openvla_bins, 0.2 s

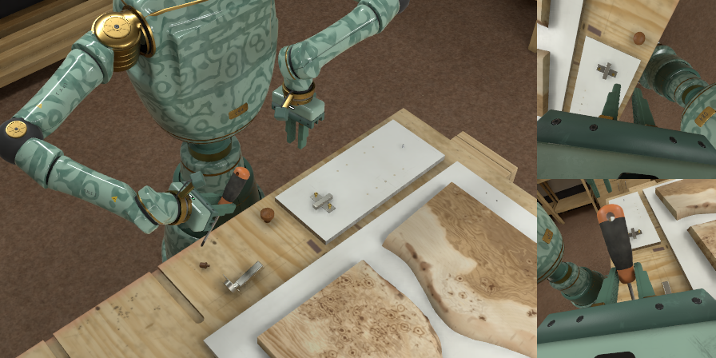R -94 52 1581, 67 -3 74, 62 57 -53, 26. L 63 -88 1665, 0 73 69, -77 -44 46, 20. Base. Camera 2274, -1 -68 -74

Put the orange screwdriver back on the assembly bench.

101 153 114 110 113 145 0 132 135 139 119 109 112 47 128 128 128
